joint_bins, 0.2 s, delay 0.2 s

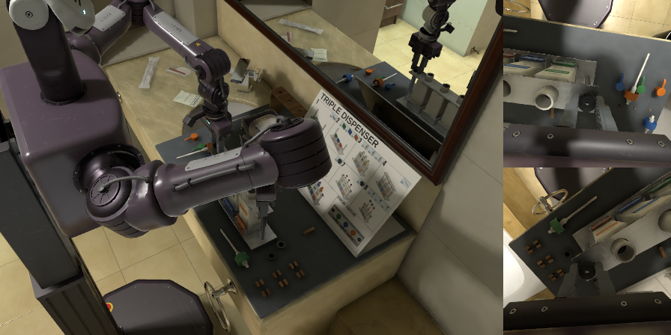R joints 116 28 -132 115 -55 9 -161, 416 -132 170, 0 0 -100, 46 89 0, 24. L joints 97 38 -109 113 -74 -1 167, 416 137 169, 0 0 -100, -6 100 0, 25. Torso joints 787. Base. Camera 31 -716 1080, 35 58 -73, 87 -50 1

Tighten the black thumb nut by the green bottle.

120 135 139 128 117 124 207 33 136 125 119 129 134 132 44 38 127 128 128 128
